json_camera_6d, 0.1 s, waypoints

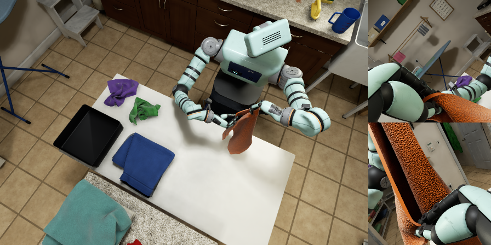R 245 -24 994, 88 -30 37, 43 84 -33, 0, tips 14 33 105, 18 41 105, 4 35 104. L 269 -43 792, -34 15 93, 78 60 19, 0, tips 13 -35 104, 18 -42 105, 3 -42 105. Base. Camera 2014, 1 -37 -93
{"right": {"position": [0.245, -0.024, 0.994], "rotation": [0.215, -0.453, -0.865, 0.429, 0.840, -0.333], "gripper": 0.000, "thumb": [0.014, 0.033, 0.105], "index": [0.018, 0.041, 0.105], "middle": [0.004, 0.035, 0.104]}, "left": {"position": [0.269, -0.043, 0.792], "rotation": [0.526, -0.788, 0.321, 0.779, 0.598, 0.191], "gripper": 0.000, "thumb": [0.013, -0.035, 0.104], "index": [0.018, -0.042, 0.105], "middle": [0.003, -0.042, 0.105]}, "base": [0.000, 0.000, 0.000]}

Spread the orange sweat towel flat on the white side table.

{"right": {"position": [0.245, -0.024, 0.994], "rotation": [0.214, -0.456, -0.864, 0.439, 0.835, -0.332], "gripper": 0.000, "thumb": [0.018, 0.072, 0.081], "index": [0.013, 0.015, 0.088], "middle": [0.005, 0.025, 0.097]}, "left": {"position": [0.268, -0.043, 0.791], "rotation": [0.520, -0.791, 0.322, 0.782, 0.592, 0.192], "gripper": 0.000, "thumb": [0.018, -0.071, 0.080], "index": [0.014, -0.016, 0.090], "middle": [0.005, -0.028, 0.097]}, "base": [0.000, 0.000, 0.000]}
